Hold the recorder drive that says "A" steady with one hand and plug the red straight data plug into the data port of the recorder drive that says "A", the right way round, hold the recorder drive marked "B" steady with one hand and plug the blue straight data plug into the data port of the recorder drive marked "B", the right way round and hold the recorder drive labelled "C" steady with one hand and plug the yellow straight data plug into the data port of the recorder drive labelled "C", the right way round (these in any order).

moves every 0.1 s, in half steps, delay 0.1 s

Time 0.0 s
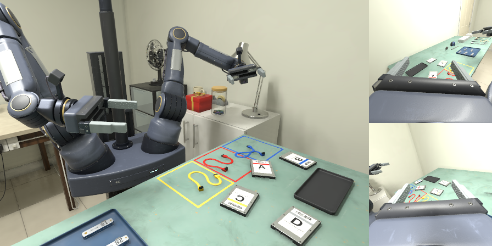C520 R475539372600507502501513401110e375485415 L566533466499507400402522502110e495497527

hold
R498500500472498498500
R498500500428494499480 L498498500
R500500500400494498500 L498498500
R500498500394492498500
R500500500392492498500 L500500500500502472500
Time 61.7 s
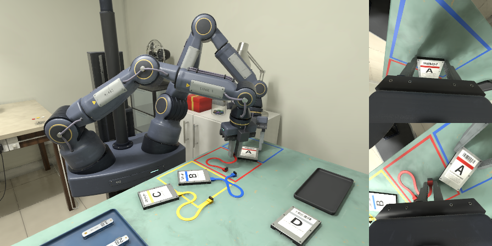C520 R548595425495598517596500527013e475521429 L568600448489594467595500468069e523487482

R510498480498534498500
R510498482500534498500
R512500484500534500500
R510500486500534500500
R508502490500536498500
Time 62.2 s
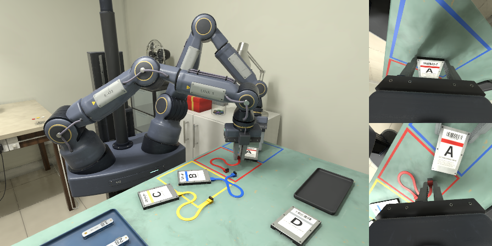C520 R551595420500598517600501494013e476522427 L568600448489594467595500468069e523487482

R508502496500534498500
R508502506500528500500
R506504512500520500500
R502504510500512500500
hold
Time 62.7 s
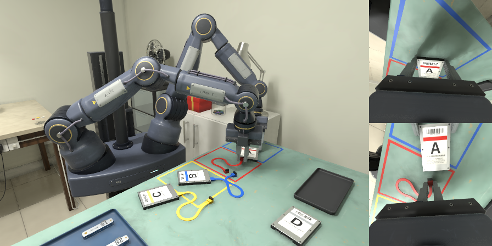C520 R554597420505598517595500469013e476523428 L568600448488594467595500468069e523487482

R498498502500502500500
hold
hold
hold
R498506504
R500512508
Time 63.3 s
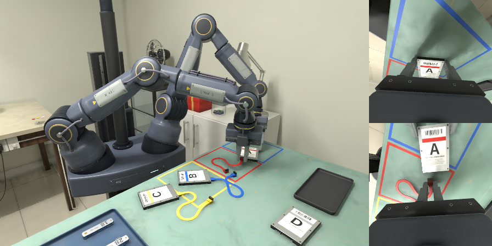C520 R554597421505598517595500467013e476523429 L568600448489594467595500468069e523487482

R500514510
R500510510
R500508510
R500504508500502500500
R500502506
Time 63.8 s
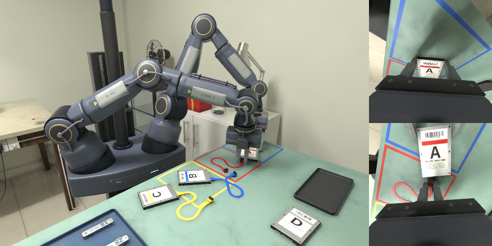C520 R555600423505598517594501467013e477524430 L568600448489594467595500468069e523487482

hold
hold
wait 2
R498498502500498498500
R500498504
R500498506500498500500
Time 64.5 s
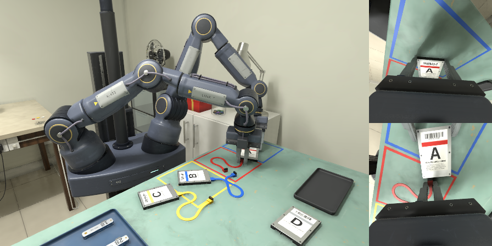C520 R555600423505598517594500467013e477525430 L568600448489594467595500468069e523487482

R500498506502500502500 L496498498
R500500508502500504500 L494498496
R500500510502500502500 L494498494
R502500510502500498500
R502500512502500494500 L494498492
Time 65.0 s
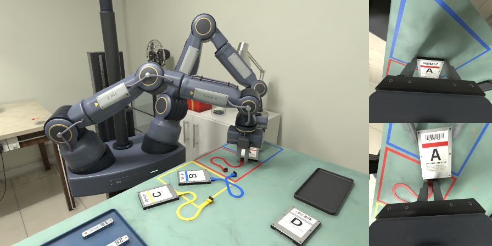C520 R555600424503599517595503468013e478527430 L568600448489594468595500468069e523487482

R502500512500500490500
L492500490
R502500514
R502500516504500500500
R502500518506500502500 L492500488
